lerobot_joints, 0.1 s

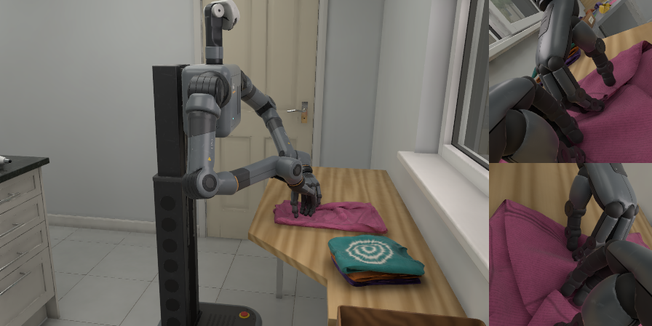R joints -3 28 -48 118 17 -60 -1, 379 -24 21, -3 -4 -100, 58 81 -5, 30, tips 16 24 124, 26 70 125, 6 69 125, -15 70 121. L joints 29 62 -78 115 63 -5 -20, 412 60 23, 12 -33 -94, -32 88 -35, 4, tips 17 -36 124, 24 -57 125, 6 -57 125, -14 -58 121. Torso joints 746. Base. Camera 377 -1522 614, -14 96 -26, 99 14 0
{"right_j1.pos": -2.7, "right_j2.pos": 28.5, "right_j3.pos": -48.4, "right_j4.pos": 118.2, "right_j5.pos": 17.0, "right_j6.pos": -60.2, "right_j7.pos": -1.4, "right_grip.pos": 31, "right_thumb_x.pos": 16.4, "right_thumb_y.pos": 23.7, "right_thumb_z.pos": 123.7, "right_index_x.pos": 25.6, "right_index_y.pos": 70.1, "right_index_z.pos": 124.8, "right_middle_x.pos": 5.6, "right_middle_y.pos": 69.5, "right_middle_z.pos": 124.6, "right_ring_x.pos": -14.7, "right_ring_y.pos": 70.4, "right_ring_z.pos": 121.4, "left_j1.pos": 28.7, "left_j2.pos": 62.4, "left_j3.pos": -77.6, "left_j4.pos": 115.0, "left_j5.pos": 63.3, "left_j6.pos": -5.1, "left_j7.pos": -19.7, "left_grip.pos": 4, "left_thumb_x.pos": 16.9, "left_thumb_y.pos": -36.4, "left_thumb_z.pos": 123.6, "left_index_x.pos": 24.4, "left_index_y.pos": -56.7, "left_index_z.pos": 124.5, "left_middle_x.pos": 5.6, "left_middle_y.pos": -57.0, "left_middle_z.pos": 124.7, "left_ring_x.pos": -13.5, "left_ring_y.pos": -57.7, "left_ring_z.pos": 121.1, "t1.pos": 746.2, "forward.pos": 0.0, "left.pos": 0.0, "turn_left.pos": 0.0}

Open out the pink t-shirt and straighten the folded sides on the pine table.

{"right_j1.pos": -2.7, "right_j2.pos": 28.5, "right_j3.pos": -48.4, "right_j4.pos": 118.2, "right_j5.pos": 17.1, "right_j6.pos": -60.3, "right_j7.pos": -1.4, "right_grip.pos": 26, "right_thumb_x.pos": 17.4, "right_thumb_y.pos": 30.7, "right_thumb_z.pos": 122.7, "right_index_x.pos": 25.6, "right_index_y.pos": 67.5, "right_index_z.pos": 124.7, "right_middle_x.pos": 5.6, "right_middle_y.pos": 67.0, "right_middle_z.pos": 124.1, "right_ring_x.pos": -14.2, "right_ring_y.pos": 65.4, "right_ring_z.pos": 121.4, "left_j1.pos": 29.0, "left_j2.pos": 62.2, "left_j3.pos": -78.2, "left_j4.pos": 114.5, "left_j5.pos": 63.7, "left_j6.pos": -4.8, "left_j7.pos": -19.9, "left_grip.pos": 10, "left_thumb_x.pos": 15.9, "left_thumb_y.pos": -30.7, "left_thumb_z.pos": 125.2, "left_index_x.pos": 24.3, "left_index_y.pos": -57.5, "left_index_z.pos": 124.8, "left_middle_x.pos": 5.6, "left_middle_y.pos": -56.9, "left_middle_z.pos": 124.8, "left_ring_x.pos": -13.7, "left_ring_y.pos": -57.6, "left_ring_z.pos": 121.2, "t1.pos": 745.9, "forward.pos": 0.0, "left.pos": 0.0, "turn_left.pos": 0.0}
